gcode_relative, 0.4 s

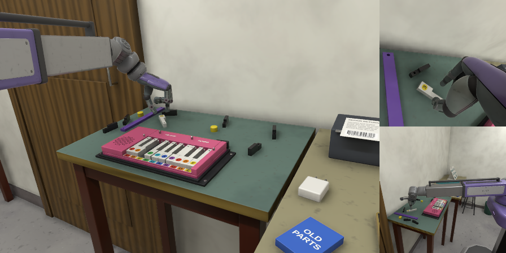R 834 58 907, -1 -1 -100, 63 -78 0, 12, tips 15 26 122, 15 69 123, 6 36 87, -9 31 78, -18 32 70. Base. Camera 31 -453 1214, 83 42 -37, 43 -90 -7

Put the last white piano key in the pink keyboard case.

G91 G1 X4.5 Y3.0 Z-3.5 A0.4 B0.1 C0.7 S12.0
